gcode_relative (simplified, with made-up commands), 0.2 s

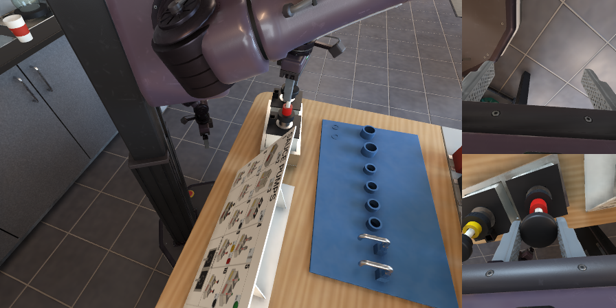R 312 -11 1044, 0 0 -100, -60 -80 0, 42. L 60 330 543, 0 0 -100, 0 100 0, 110. Base. Camera 58 -538 1478, 9 62 -78, 98 -19 -3

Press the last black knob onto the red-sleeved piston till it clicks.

T1 G91 G1 X-0.3 Y0.4 Z-4.8 A0.0 B0.0 C0.0 S32.6
